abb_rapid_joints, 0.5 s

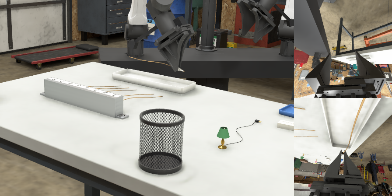R joints 3 24 92 36 65 -41, 515 -233 61, 41 45 -80, -76 65 -2, 8. L joints 37 -8 118 43 61 -32, 270 68 109, 4 -62 -78, 97 21 -13, 75. Camera 1857 -494 389, -95 13 -30, 13 99 3
T_ROB_R: MoveAbsJ [2.5,23.9,91.9,36.1,64.5,-41.1], vmax, fine, tool0;
T_ROB_R: g_MoveTo 7.6;
T_ROB_L: MoveAbsJ [36.5,-8.2,117.9,43.1,61.4,-31.5], vmax, fine, tool0;
T_ROB_L: g_MoveTo 75.0;

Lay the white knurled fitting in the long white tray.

T_ROB_R: MoveAbsJ [2.6,24.4,100.7,23.9,59.4,-42.1], vmax, fine, tool0;
T_ROB_R: g_MoveTo 2.9;
